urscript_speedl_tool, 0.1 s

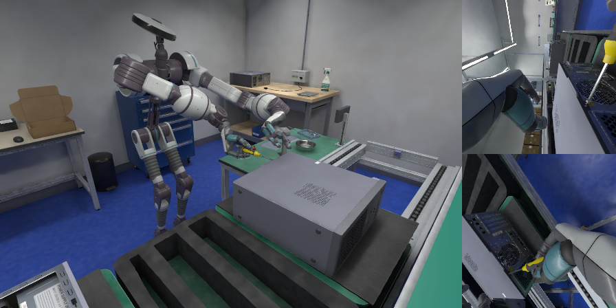R 75 489 1113, 84 11 -53, -24 95 -19, 7, tips 23 38 153, 25 75 155, 9 56 79. L 205 389 950, 39 48 -79, 76 32 57, 24, tips 21 -27 153, 22 -89 155, 9 -54 93. Base. Camera 1496, 0 41 91, 100 1 0

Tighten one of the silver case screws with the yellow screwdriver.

speedl(in_tool([0.001, 0.004, 0.006, 0.00, 0.00, 0.00]), a=5) # right
rq_move(255) # right
set_thumb([0.000, 0.000, 0.000]) # right
set_index([0.000, 0.000, 0.000]) # right
set_middle([0.000, 0.000, 0.000]) # right
speedl(in_tool([0.000, 0.000, 0.000, 0.00, 0.00, 0.00]), a=5) # left
rq_move(204) # left
set_thumb([0.000, 0.000, 0.000]) # left
set_index([0.000, 0.000, 0.000]) # left
set_middle([0.000, 0.000, 0.000]) # left
set_base([0.000, 0.000, 0.00])
